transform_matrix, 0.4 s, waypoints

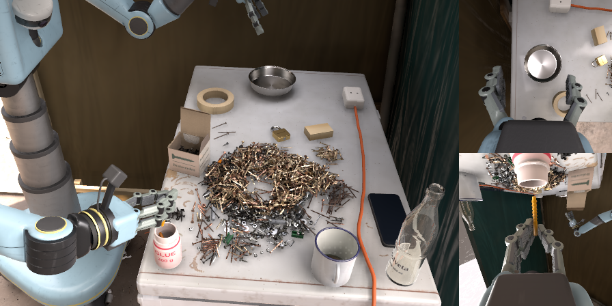R 518 -479 163, 59 76 -28, -79 62 1, 5. L 676 240 200, 50 0 -86, 0 -100 0, 104. Camera 660 -1060 743, -4 78 -63, 100 7 2
right matrix: -0.176 -0.786 0.592 0.518 -0.212 0.618 0.757 -0.479 -0.961 0.008 -0.276 0.163; gripper: 0.005
left matrix: 0.864 0.000 0.503 0.676 -0.002 -1.000 0.004 0.240 0.503 -0.004 -0.864 0.200; gripper: 0.104

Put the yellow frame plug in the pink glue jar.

right matrix: -0.177 -0.787 0.591 0.518 -0.215 0.617 0.757 -0.479 -0.960 0.007 -0.278 0.136; gripper: 0.000
left matrix: 0.863 0.001 0.506 0.676 -0.002 -1.000 0.004 0.240 0.506 -0.005 -0.863 0.199
